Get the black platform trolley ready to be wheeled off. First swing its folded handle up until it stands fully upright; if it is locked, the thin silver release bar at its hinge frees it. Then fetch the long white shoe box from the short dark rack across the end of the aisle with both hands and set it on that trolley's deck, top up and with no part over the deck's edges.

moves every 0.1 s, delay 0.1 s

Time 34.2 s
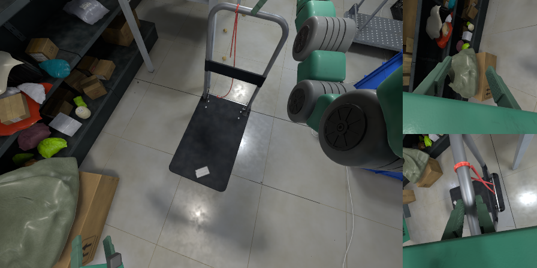C569 R551605427444582486533538587024e576568343 L421629220439550561549585480075e550609156 E432569

R502502506e503488515
Re501493507
R497502493
R495501489498500500500
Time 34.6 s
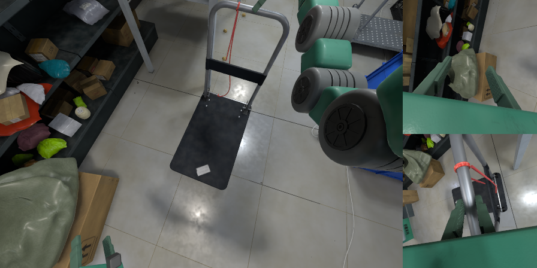C569 R552605430443580484532540586024e577566347 L421629220439550561549585481075e550608156 E432569

R494501486499500500500
R493500485500500500500
R493500487
R494499489501500499500
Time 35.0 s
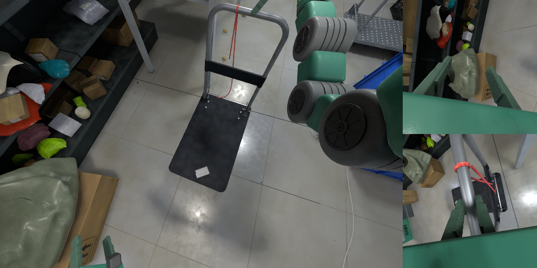C569 R550605424443581485533539586024e576569342 L421629220439550561549585480075e550608156 E432569

R496499494
hold
hold
hold
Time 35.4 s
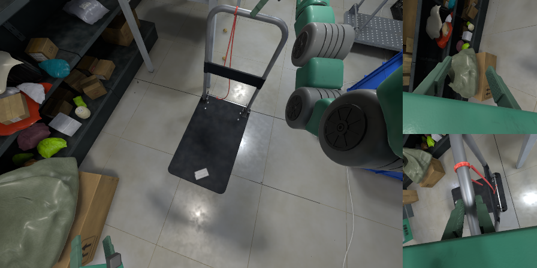C569 R549605422443581485533539586024e575570339 L421629220439550561549585480075e550608156 E432569

hold
hold
hold
hold
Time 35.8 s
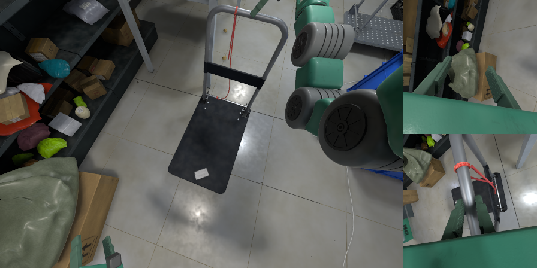C569 R549605422443581485533539586024e575570339 L421629220439550561549585480075e550608156 E432569

hold
hold
hold
hold
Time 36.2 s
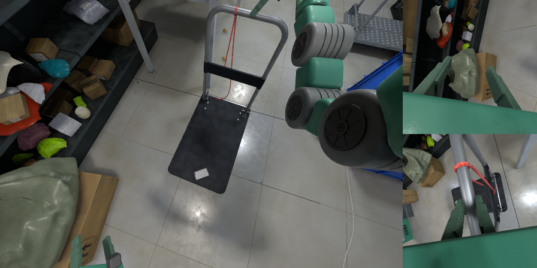C569 R549605422443581485533539586024e575570339 L421629220439550561549585480075e550608156 E432569

hold
hold
R501497501502500500500
hold
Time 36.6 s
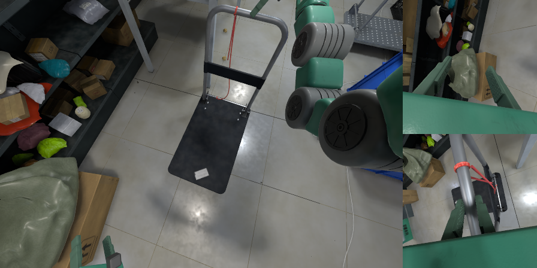C569 R549605422443581485533539586024e575570339 L421629220439550561549585480075e550608156 E432569

hold
hold
hold
R501497501
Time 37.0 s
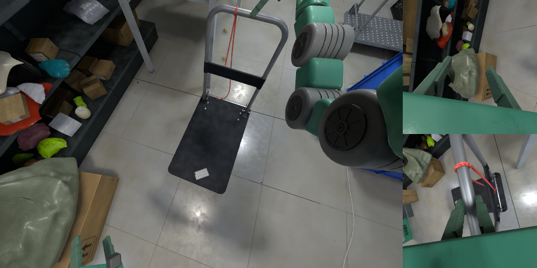C569 R549605422443581485533539586024e575570339 L421629220439550561549585480075e550608156 E432569

hold
hold
hold
R501500501500500500540
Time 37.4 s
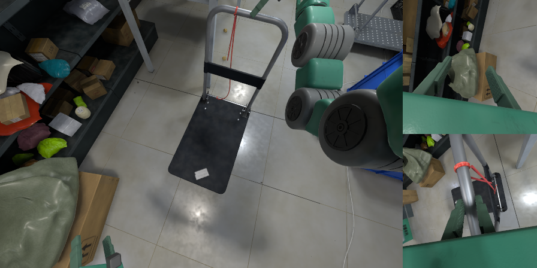C569 R549605422443581485533539586024e575570339 L421629220439550561549585480075e550608156 E432569

R501500501500500500540
R501500501500500500540
R500500501500500500540
R500500501500500500540
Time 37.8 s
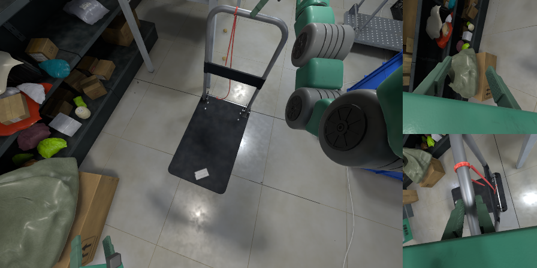C569 R549604422443581485533539586026e575570339 L421629220439550561549585480075e550608156 E432569

R500501500500500500540
R500501499500500500537
hold
hold
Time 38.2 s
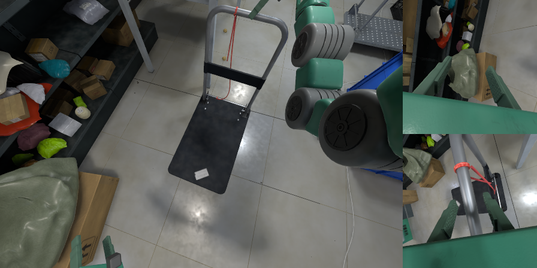C569 R549604422443581485533539586060e575570339 L421629220439550561549585480075e550608156 E432569

hold
hold
R500500500
hold
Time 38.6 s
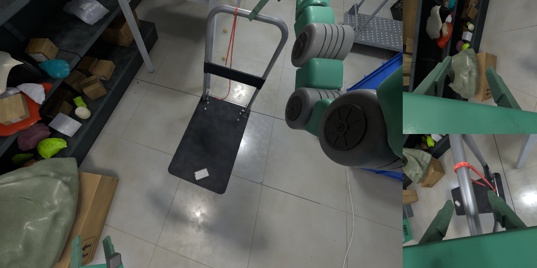C569 R549605422443581485533539586075e575570339 L421629220439550561549585481075e550608156 E432569

hold
hold
hold
R500498500
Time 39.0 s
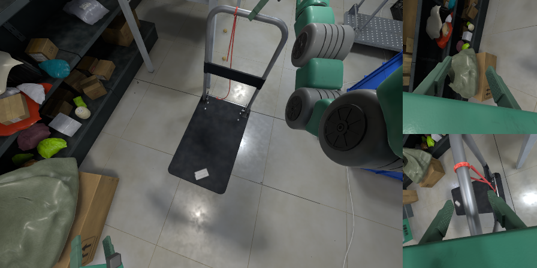C569 R549605422443581485533539586075e575570339 L421629220439550561549585481075e550608156 E432569

R499494501501500498500
R499488502504500497500
R499483502507500497500
R500482500509500497500
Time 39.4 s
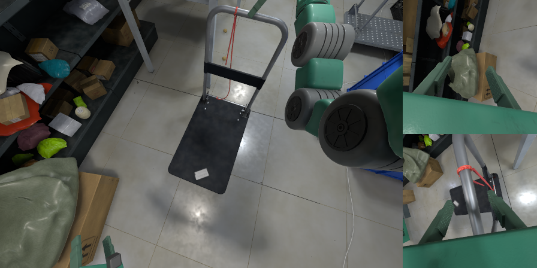C569 R549601422445583488534535587075e575570338 L421629220439550561549585481075e550608156 E432569

R500482498509500496500
R498486495510500496500
R496491491512500495500
R494495486515500494500e493524471
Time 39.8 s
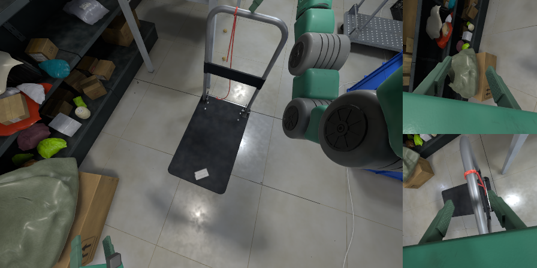C569 R548594421450587501535520591075e573573334 L421629220439550561549585481075e550608156 E432569

R492496481516500494500e492530468 Le500501500
R491496479517500494500
R491496477517500493500
R486497473515501494500
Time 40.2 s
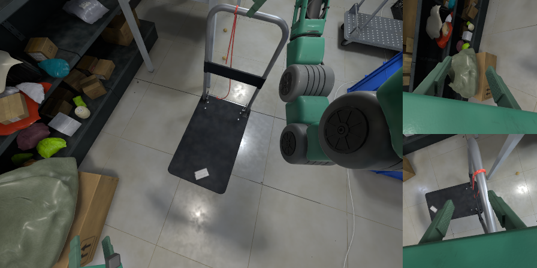C569 R545591413458588523537493593075e570584321 L421628220438550561549585480075e550608156 E432569

R479503465510504497500
R472509458502506501500
R468513456493508504500
R466516459488509507500e495509473 Le500499500
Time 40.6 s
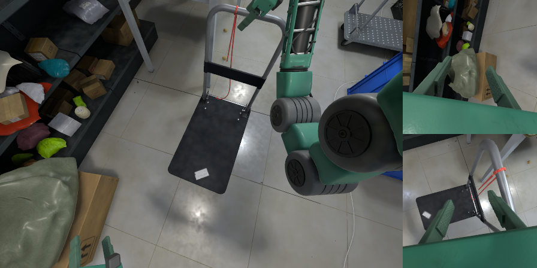C569 R536593398463586535542482589075e566597304 L421628220438550561549585480075e550608156 E432569

R466517461485509509500e497507477
R467517462484509510500e498506478
R466517461484509509500e499506478
R466518461484509509500e500510480 Le500500500
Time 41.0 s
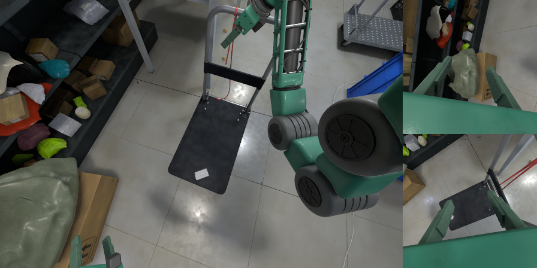C569 R522600381456587524555505583075e565601293 L421629220438550561549585481075e550608156 E432569

R467517461485509509500e501509478
R467516462485509509500e503507476
R466516461484509510500e504506475
R466515462484509510500e506507477
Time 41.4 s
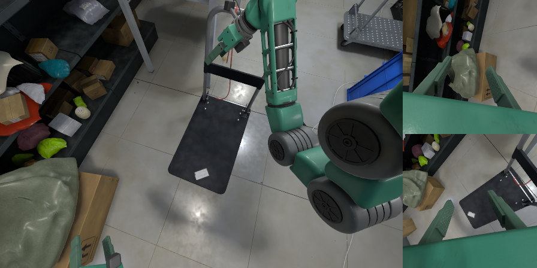C569 R508606365448584512564529572075e565605283 L421629220438550561549585481075e550608156 E432569

R467516462485510509500e507508477 Le500501500
R467515462485510509500
R466515462485510509500
R467515463485509509500
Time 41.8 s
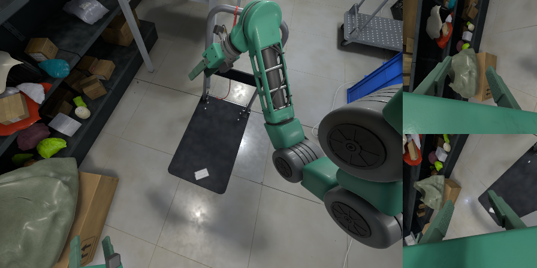C569 R494612349438579503568551553075e568608273 L421628220438550561549585480075e550608156 E432569

R467514463485510509500e513510480 Le500499500
R467514464486510509500e514514483 Le500498500
R467514463486510509500e516514484 Le500498500
R467513464486510509500e517513486 Le499499500
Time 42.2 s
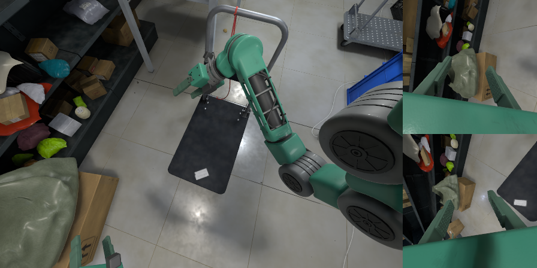C569 R480619333429570497566568530075e574612265 L421629220439550561549585481075e550608156 E432569

R467513464486510509500e519508488
R467514464486510509500e520508491 Le500501500
R468514464486510509500e520509495 Le501500500
R469512466486510509500e519506499
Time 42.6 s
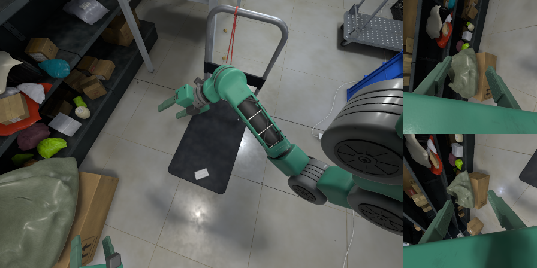C569 R467624318420560495560580505075e582616260 L421629220439550561549585480075e550608156 E432569

R470512468487510508500e517502502
R474510472489508507500e514501504
R482508480492506505500e509502505 Le500500500
R488505488495504503500
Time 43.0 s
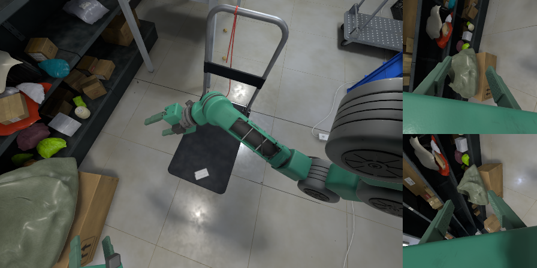C569 R455628305414551496551585484075e589617260 L421628220439550561549585480075e550608156 E432569

R494502495
R498501499499500501500
hold
hold
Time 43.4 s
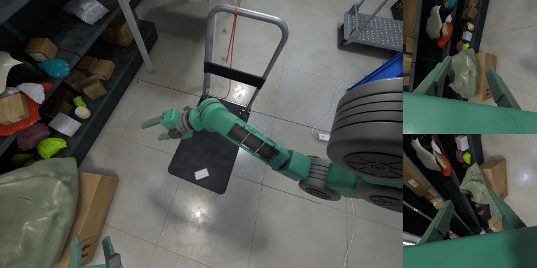C569 R453630303413549497548585479075e590618261 L421628220439550561549585481075e550608156 E432569

hold
E509497
E528491
E554483
E583474
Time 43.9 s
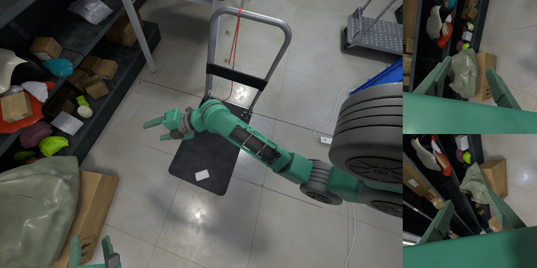C568 R455630304413549500547585478075e591618258 L420628223441550564548585479075e547608154 E434568

E610466
E632459
E649454
E662450
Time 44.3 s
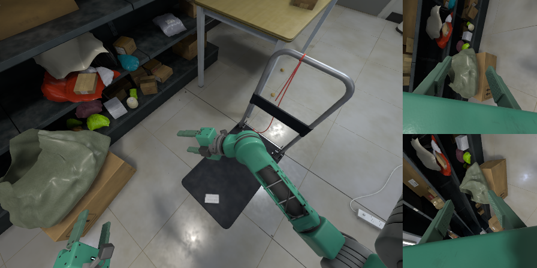C560 R488632314421549536534585460075e592620215 L422631255473550582535585460075e509610139 E459560

E668448
E668448
E661450
E647454
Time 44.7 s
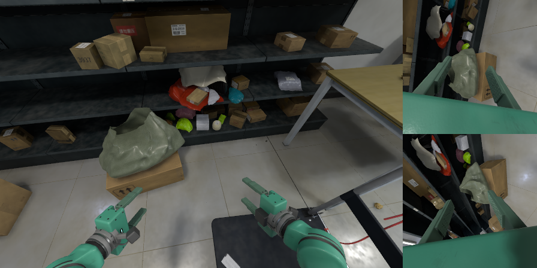C547 R544636299465549580499585448075e557624156 L456635298534550580500585447075e444614154 E500548

E629460
E605467
E577476
E547485
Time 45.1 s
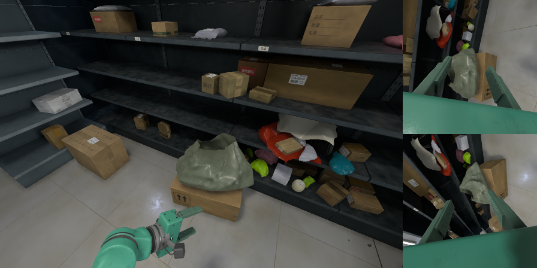C537 R575640260516549586470585457075e505628135 L502639309573550547470585456075e411618196 E534537

hold
hold
hold
hold
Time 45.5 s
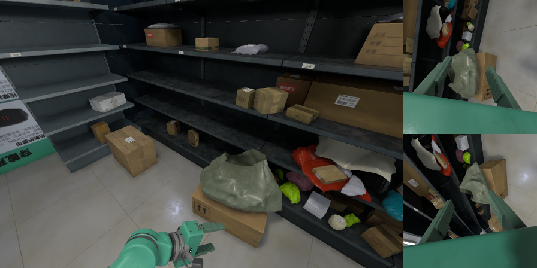C534 R579641247529549582463585463075e490629135 L515640307580550534464585462075e407619211 E544534

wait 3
B502502502
B506505505
B510510510
B515515515
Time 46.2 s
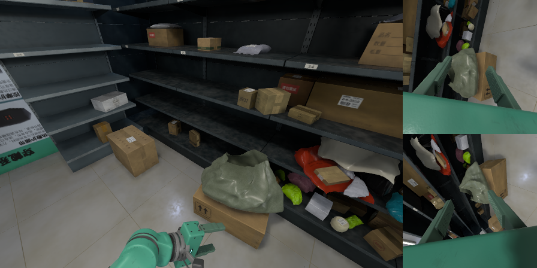C534 R579641246530549582463585463075e490629135 L515640307580550534463585462075e407619211 E544534

B520520519
R499500502 B524524523
B528528527
B531532530
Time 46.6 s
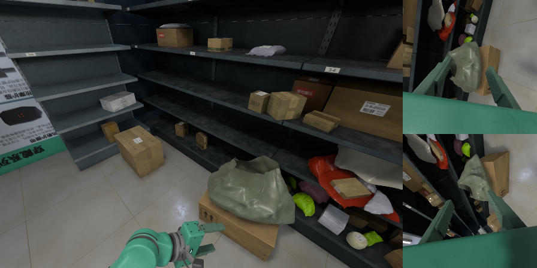C534 R579641246530549582463585463075e490629135 L515640307580550534464585462075e407619211 E544534

B535536534
B538539537
B541542541
B543545543
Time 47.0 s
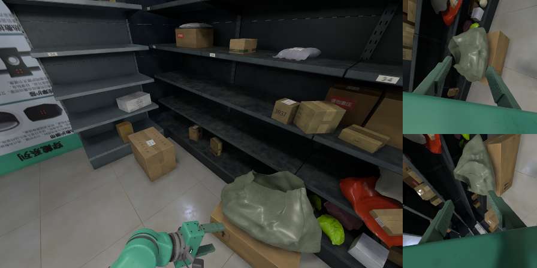C534 R579641246530549582463585463075e490629135 L515640307580550534464585462075e407619211 E544534

B545547545
B547549546
B548550548
B548551548
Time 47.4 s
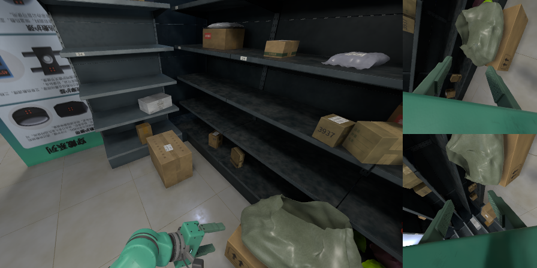C534 R579641246530549582463585463075e490629135 L515640307580550534464585462075e407619211 E544534

B549552549
B549552549
B549552549
B549551548
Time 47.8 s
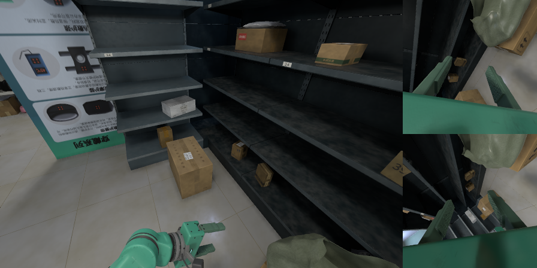C534 R579641246530549582463585463075e490629135 L515640307580550534464585462075e407619211 E544534

B547549547
B545548545
B544546543
B542543541
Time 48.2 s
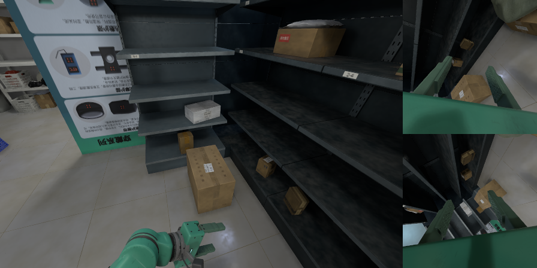C534 R579641246530549582463585463075e489630134 L515640307580550534464585462075e407619211 E544534

B539540539
B536537536
B533534532
B529530529
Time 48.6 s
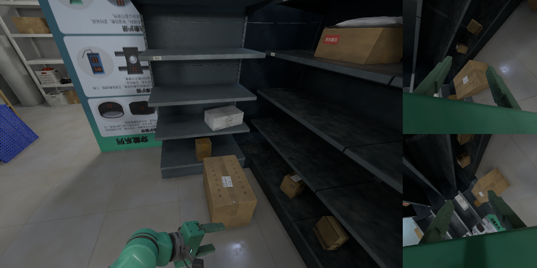C534 R579641247530548582463585463075e490630134 L515640307580550534464585462075e407619210 E544534

B525525525
B521521521
B517517516
B513512512
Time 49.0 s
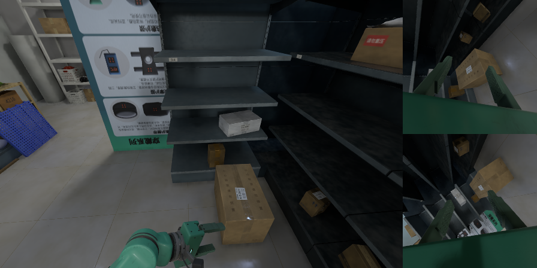C534 R579641247530549582463585463075e490630134 L515640307580550534464585462075e407619211 E544534

B508508508
hold
B503500503
B508497508
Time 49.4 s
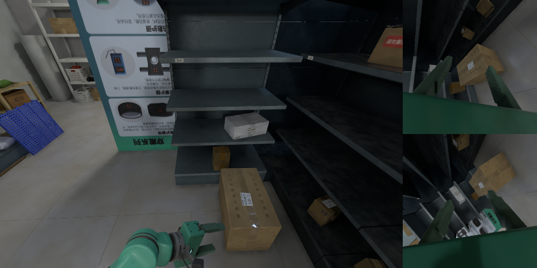C534 R579641247530548582463585463075e490630134 L515640307580550534464585462075e407619210 E544534

B515496516
B522495523
B528493529
B534492536
